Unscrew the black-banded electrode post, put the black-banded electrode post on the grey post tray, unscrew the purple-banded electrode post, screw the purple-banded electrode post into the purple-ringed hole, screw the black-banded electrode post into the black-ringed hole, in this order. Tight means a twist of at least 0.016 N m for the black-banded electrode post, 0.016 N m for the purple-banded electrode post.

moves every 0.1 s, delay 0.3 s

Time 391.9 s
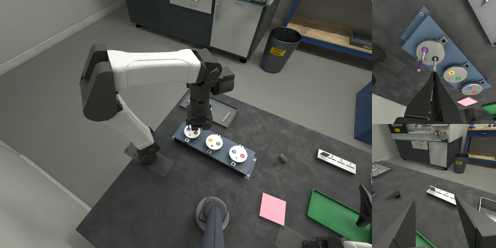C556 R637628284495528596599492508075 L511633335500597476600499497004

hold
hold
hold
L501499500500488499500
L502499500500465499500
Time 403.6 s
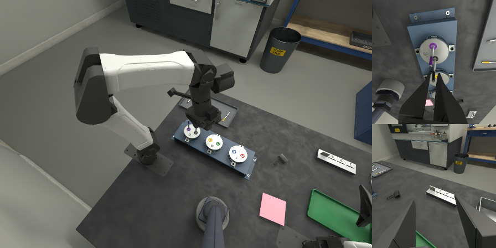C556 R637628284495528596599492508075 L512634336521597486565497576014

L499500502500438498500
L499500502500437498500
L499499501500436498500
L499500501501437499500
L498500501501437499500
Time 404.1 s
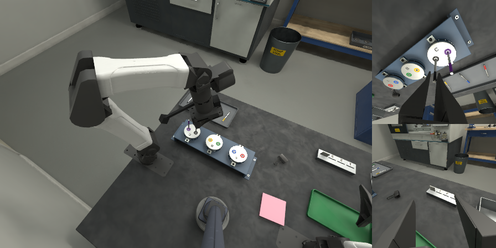C556 R637628284495528596599492508075 L511634336524597511467497594014

L497500501501437499500
L497499500501436499500
L498500500501437499500
L498500499501436499500
L498500499501440499496
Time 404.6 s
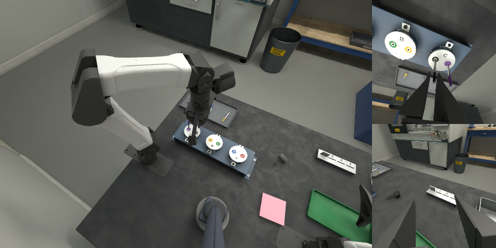C556 R637628284495528596599492508075 L511634336504596527402498519014

L499499500501460500500
L499499501500482500497
L500500500
L500500499500499500497
hold
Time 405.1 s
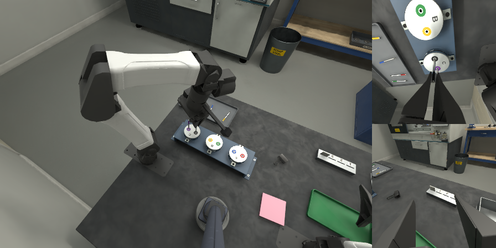C556 R637628284495528596599492508075 L510634336484596523416500445005

L500500500500503500500
L500500502500523500500
L500500503500545501500
L501500503500560501504
L501500502500563501500
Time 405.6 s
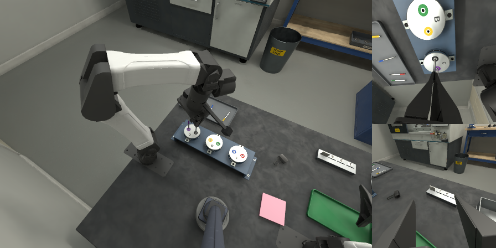C556 R637628284495528596599492508075 L510634336489596525408500460004

L502500502500562501500
L503500502500563501500
L503500502500564501500
L504500501500565501500
L504500501501565500500
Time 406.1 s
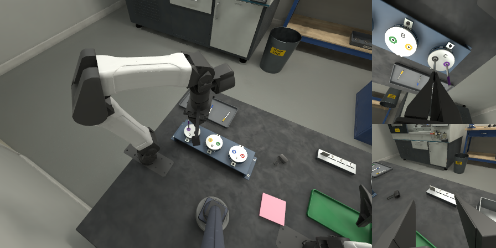C556 R637628284495528596599492508075 L511634337514596523418498557004

L503500500500563500500
L503500499500564500500
L503500499500564500500
L503500498500563500500
L502500498500563500500
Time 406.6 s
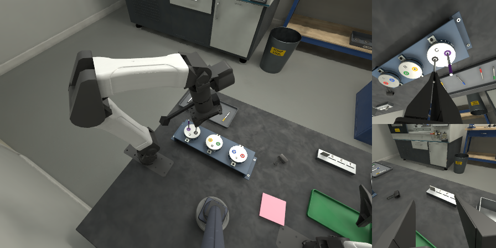C556 R637628284495528596599492508075 L511634337525597503499497600004

L501500497499563500500
L501500497499565500500
L500500497499564501500
L499500497499560501500
L499500497499540500500
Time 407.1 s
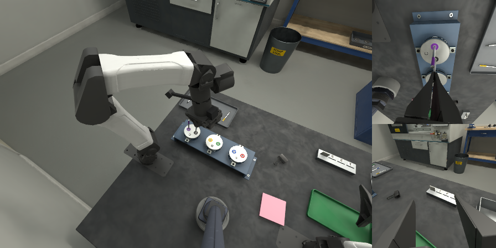C556 R637628284495528596599492508075 L512634336514597480586498550004

L500500498499518500500
hold
hold
L501500499499501500510
hold
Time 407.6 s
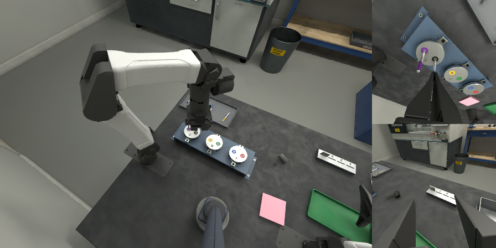C556 R637628284495528596599492508075 L511634335500597476600499497004

hold
hold
L500499499499496499500
L501500499499476499500
L502500500500454499500
L503500501500441499500
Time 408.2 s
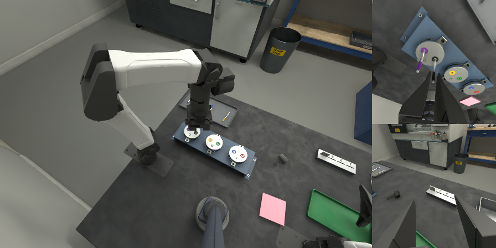C556 R637628284495528596599492508075 L511634335500597475600499497014

L502500501500438498500
L502500500500437498500
L501500501500437498500
L501500502500437498500
L500500502500437499500
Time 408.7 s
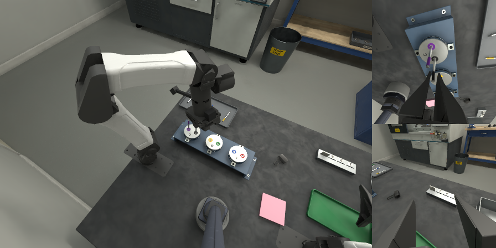C556 R637628284495528596599492508075 L512634336520597486565497576014

L500500502500436499500
L500500502500437498500
L499500502501437498500
L498500501501436499500
L497500500501437499500
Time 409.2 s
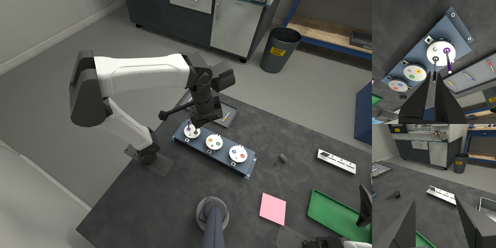C556 R637628284495528596599492508075 L512634336524597508477497597014

L497499500501437499500
L498499500501437499500
L498500500501437499500
L498500500501437499500
L498500499501441499496
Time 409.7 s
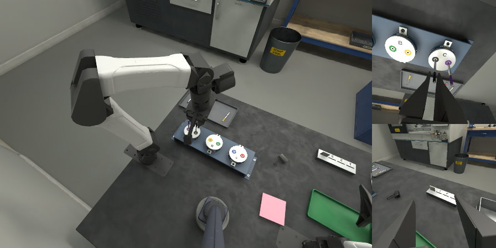C556 R637628284495528596599492508075 L511634336504596527402498520014

L499500500501460500500
L499500501501482500497
L500500500500496500497
hold
L500499500500500500497
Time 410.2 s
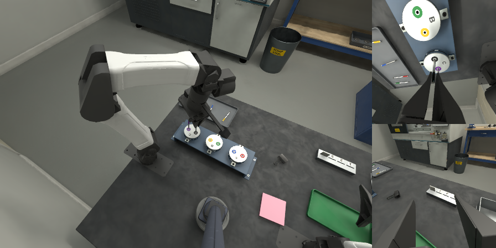C556 R637628284495528596599492508075 L510634336485596523416500446007

hold
hold
L500500500500503500504
L500500502500523500500
L500500503500545501500
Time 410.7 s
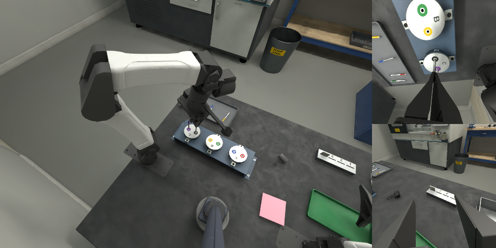C556 R637628284495528596599492508075 L510634336485596523415500447004

L501500503500559501500
L502500502500561501500
L502500502500562501500
L503500502500563501500
L504500502500563501500
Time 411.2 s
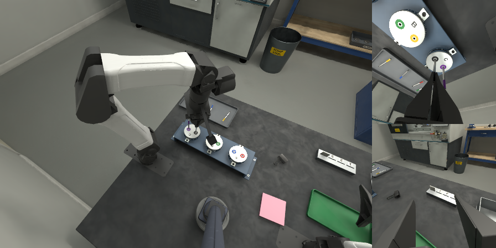C556 R637628284495528596599492508075 L510634337502596528401498511004

L504500502500564500500
L504500501500564500500
L504500500500564500500
L503500500501564500500
L503500499500564500500
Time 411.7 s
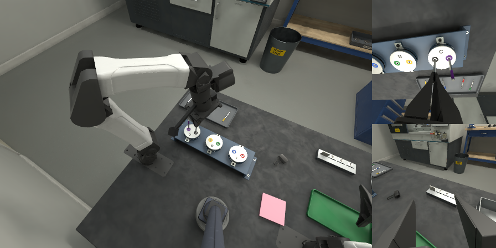C556 R637628284495528596599492508075 L511634337523597510469498595004

L503500498500564500500
L503500498500564500500
L502500497499563500500
L501500497499563500500
L500499497499563500500
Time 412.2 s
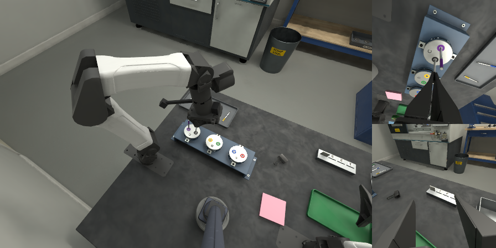C556 R637628284495528596599492508075 L512634336521597488558498581004

L499499497499561500500
L499499497499540500500
L500499498499519500500
hold
hold
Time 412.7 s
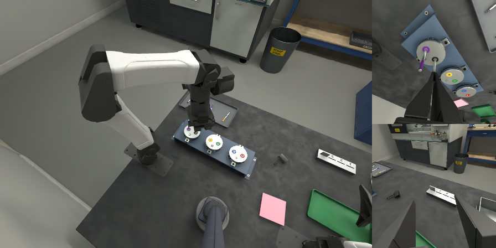C556 R637628284495528596599492508075 L511634335501597476600499500004

L501499499499500500510
hold
hold
hold
L500500498499496500500
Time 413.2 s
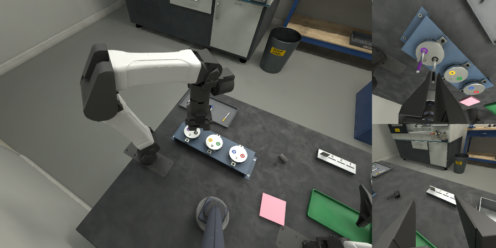C556 R637628284495528596599492508075 L511634335500597476600499496014

L501500499499477499500
L502500500499455499500
L502500501500441499500
L502500501500438499500
L501500501500437498500
L501500501500437498500
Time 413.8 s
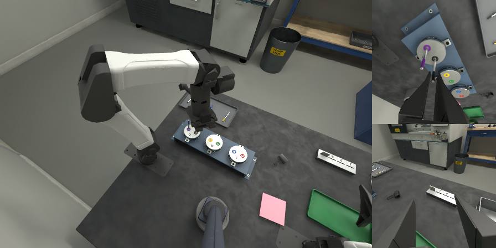C556 R637628284495528596599492508075 L512634336512597479591498542014

L501500501500437498500
L501500502500437498500
L500500502500438499500
L499500502500437499500
L498500502501437499500
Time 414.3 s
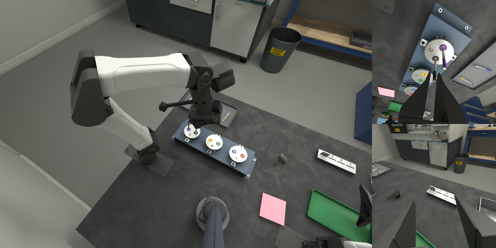C556 R637628284495528596599492508075 L512634336526597503500497600014

L498500501501437499500
L498500501501438499500
L498499501501438499500
L498499500501438499500
L498500499501438499500
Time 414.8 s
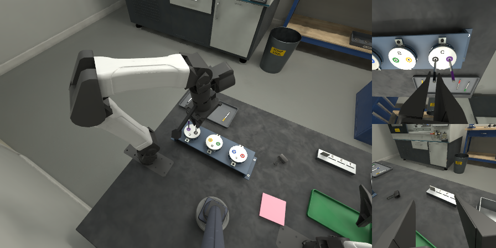C556 R637628284495528596599492508075 L511634336512596524414498551014

L498500499501438499500
L498500499501441499496
L498500500501460500500
L499500501501481500497
L500500501501495500497
